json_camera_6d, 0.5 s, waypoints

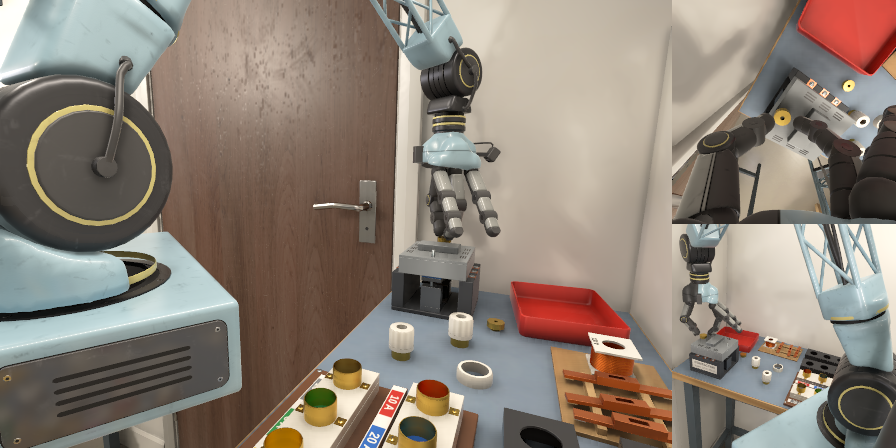R 210 5 713, 0 99 13, 9 13 -99, 24, tips 0 -25 176, 30 125 157, 0 23 178, -30 125 157. Camera 264, 0 -99 -17
{"arm": {"position": [0.210, 0.005, 0.713], "rotation": [0.996, -0.012, 0.086, 0.087, 0.133, -0.987], "gripper": 0.024, "thumb": [0.000, -0.025, 0.176], "index": [0.030, 0.125, 0.157], "middle": [0.000, 0.023, 0.178], "ring": [-0.030, 0.125, 0.157]}}

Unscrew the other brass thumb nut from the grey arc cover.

{"arm": {"position": [0.209, 0.008, 0.714], "rotation": [0.777, 0.107, -0.620, -0.629, 0.091, -0.772], "gripper": 0.009, "thumb": [0.000, -0.016, 0.176], "index": [0.030, 0.125, 0.157], "middle": [0.000, 0.014, 0.178], "ring": [-0.030, 0.125, 0.157]}}
